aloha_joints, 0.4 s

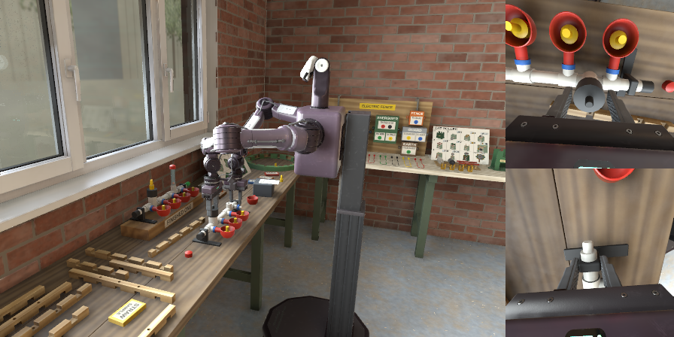R joints 102 14 -130 97 -52 7 82, 452 -67 51, 0 0 -100, -100 2 0, 34. L joints 95 45 -109 105 -74 0 149, 457 202 109, 0 0 -100, 0 100 0, 57. Torso joints 739. Base. Camera -128 1502 692, 29 -92 -27, -95 -30 2
[1.663, 0.793, -1.907, 1.828, -1.294, -0.008, 2.593, 0.52, 1.777, 0.238, -2.267, 1.686, -0.910, 0.126, 1.435, 0.31, 0.739, 0.000, 0.000, 0.000]

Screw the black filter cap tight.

[1.641, 0.803, -1.879, 1.828, -1.308, -0.019, 2.777, 0.18, 1.777, 0.238, -2.267, 1.686, -0.910, 0.127, 1.435, 0.00, 0.739, 0.000, 0.000, 0.000]
